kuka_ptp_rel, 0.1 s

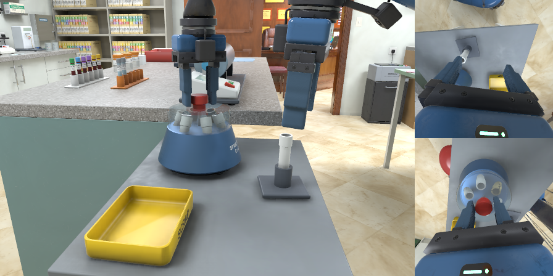R joints -26 42 49 0 -91 -108, 609 43 140, 0 0 -100, -72 -69 0, 43. L joints -10 -5 121 0 -113 10, 399 161 162, 6 -1 -100, 0 100 -1, 94. Torso joints 816. Base. Camera 345 634 271, 37 -88 -31, -92 -38 0

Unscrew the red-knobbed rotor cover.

R: PTP_REL {A1 -0.14, A2 -0.03, A3 0.09, A4 -0.17, A5 -0.23, A6 13.15}
